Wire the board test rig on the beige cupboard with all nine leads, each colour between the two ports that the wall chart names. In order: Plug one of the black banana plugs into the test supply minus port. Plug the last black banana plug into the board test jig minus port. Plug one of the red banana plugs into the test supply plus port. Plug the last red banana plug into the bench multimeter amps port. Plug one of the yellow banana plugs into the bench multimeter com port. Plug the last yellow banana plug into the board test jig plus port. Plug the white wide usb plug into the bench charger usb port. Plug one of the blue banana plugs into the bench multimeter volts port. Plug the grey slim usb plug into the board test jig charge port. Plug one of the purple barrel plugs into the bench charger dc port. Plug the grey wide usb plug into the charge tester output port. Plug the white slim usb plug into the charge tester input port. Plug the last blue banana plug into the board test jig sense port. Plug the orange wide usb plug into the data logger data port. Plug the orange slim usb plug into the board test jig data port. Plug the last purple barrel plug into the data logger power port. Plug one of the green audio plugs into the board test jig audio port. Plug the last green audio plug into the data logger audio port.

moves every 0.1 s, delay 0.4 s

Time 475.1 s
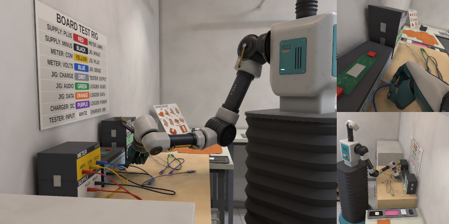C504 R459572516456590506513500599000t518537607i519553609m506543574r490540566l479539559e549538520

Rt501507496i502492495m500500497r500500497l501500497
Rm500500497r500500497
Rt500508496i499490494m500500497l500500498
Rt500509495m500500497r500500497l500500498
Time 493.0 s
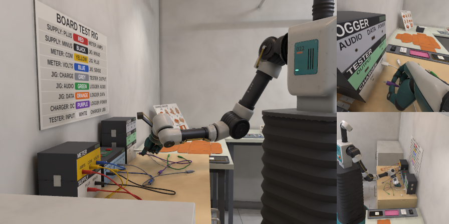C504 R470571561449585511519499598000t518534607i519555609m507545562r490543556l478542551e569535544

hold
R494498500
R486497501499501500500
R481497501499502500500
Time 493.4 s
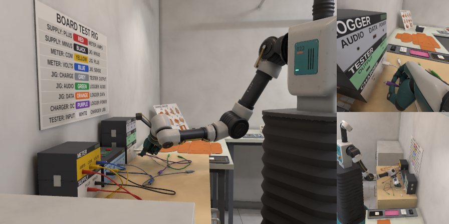C504 R470572561449585511520499598001t518534607i519555608m507545562r490543556l478542551e568535544

R482497501
R487498501
R492498501
R496498501500500500500
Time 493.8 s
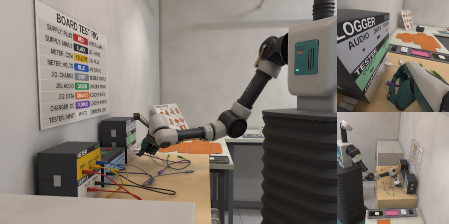C504 R466572561449585511521500598001t518534607i519555608m507545563r490543556l478542551e566534543

Ri501494497
Rt501506497i501493496
Rt502507497i502492496
Rt502508496i502491495
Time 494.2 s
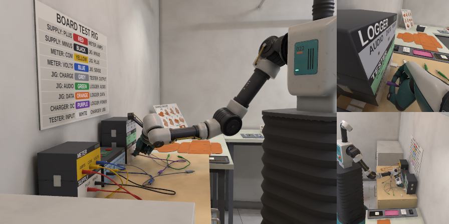C504 R462572562449586512522500598001t517534606i519555608m507545563r490543556l478542551e561531540

Rt502514493i503487492r500500501
Rt503520488i503481486
Ri504481486
R500498499r500500499
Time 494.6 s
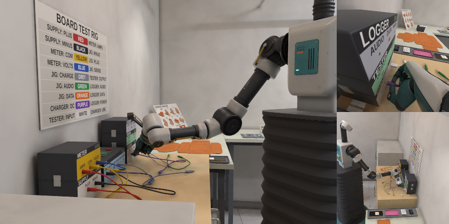C504 R461572562450586511522500598001t517534606i519555608m507545563r490543556l478542551e560530540

R499498499
R497497498
R495497498
R493496498
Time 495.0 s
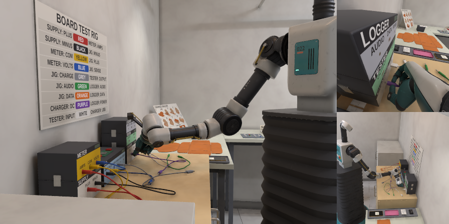C504 R461572562449586511522500598000t517535606i519555608m507545563r490543557l478542551e560530540

R493496499
R493495498
R493495498
R493497498
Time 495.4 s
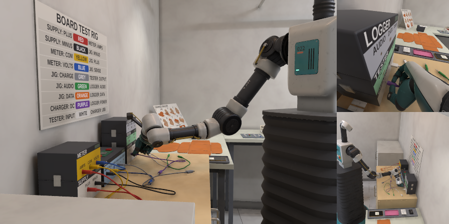C504 R461572562450586511522500598000t517535606i519555608m507545563r490543556l478542551e559530539

R493498499
hold
R493496500
hold
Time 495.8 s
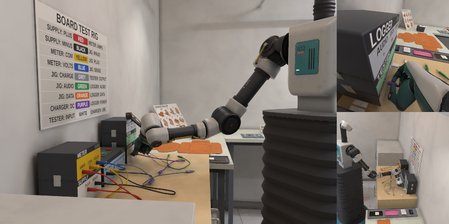C504 R460572562450586512522500597000t516535606i519555609m507545563r490543556l478542551e558529539

hold
R494497499
hold
hold
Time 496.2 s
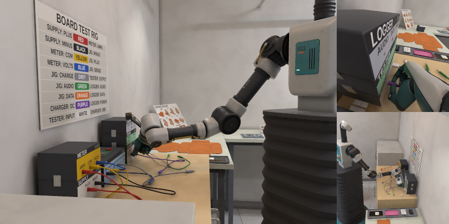C504 R460572562450586512522500598000t515535606i519555609m507545563r490543556l478542551e558529538

R499498499t503510495i502489493
R500498499t499500500i500499500
R500498499t499498500i498502500
Rt499495500i496504499
R501498499t500490501i497512499m500499503r500499502l500499501
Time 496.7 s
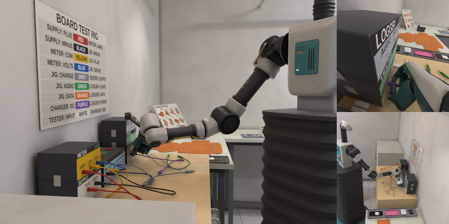C504 R459572562450586512522500598000t515536606i519555609m507545563r490543556l478542551e557529538

R502497499t501490502i498513499m500499506r500498504l500499504
R503493499t502496500i499508499m500498507r500499503l500499503
R505489499t502500500i500501499m500499507r500499506l501499505
R508485499l500500503
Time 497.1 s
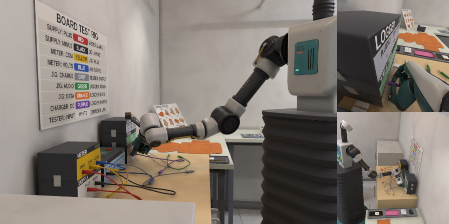C504 R459571562449585511522500598003t515533606i518558609m507545563r490543556l478542551e558529539

R512484498m500501503r500499505l500500503
R519484497r500500502l500500502
R526486494500499499500r500500502
R527488487499496496500m500500501
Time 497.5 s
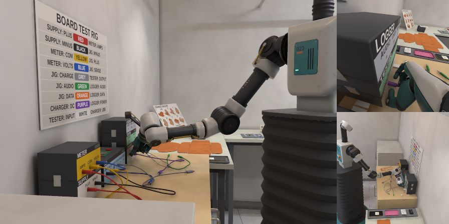C504 R459570562449586511522500598015t516526606i517569608m507543571r490541560l478540555e558529539

R524489477499492493500
R525488466499488493500l501499501
R527488459500484495500
R524489464500478497500
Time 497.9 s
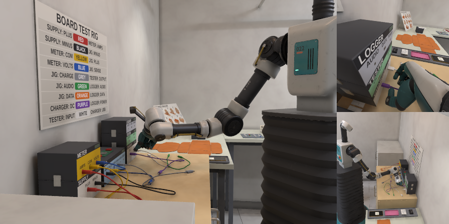C504 R466565561450586511521500598014t517526607i517568607m507544574r490540565l478540558e563532543

R519491472500473499500
R514493479500470500500
R511494482500469500500
R509494482500469500500
